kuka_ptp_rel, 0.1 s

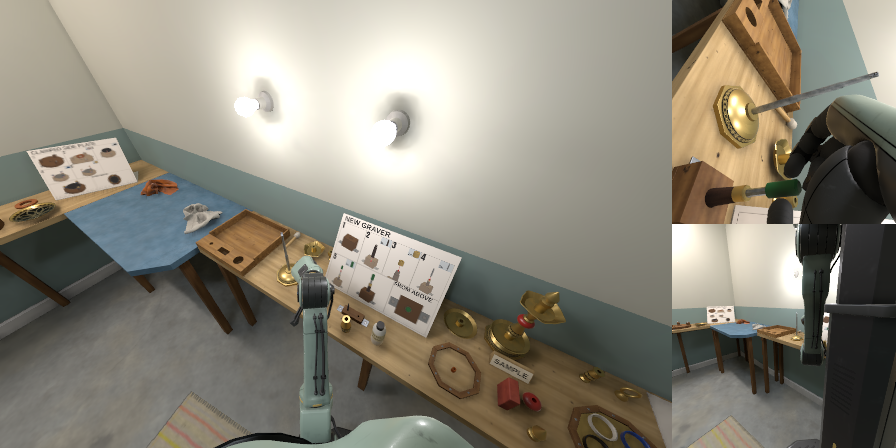R joints 46 6 128 7 -83 -46, 461 -368 126, 4 -51 -86, 99 -11 11, 12, tips 22 34 129, 23 79 130, 8 52 88, -14 48 79. Torso joints 594. Base. Head -48 40. Camera 87 -63 784, 51 -57 -64, -74 -67 0

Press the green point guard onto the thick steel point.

PTP_REL {A1 -0.08, A2 -0.02, A3 0.11, A4 -0.06, A5 -0.08, A6 0.07}
GRIP(11.5)
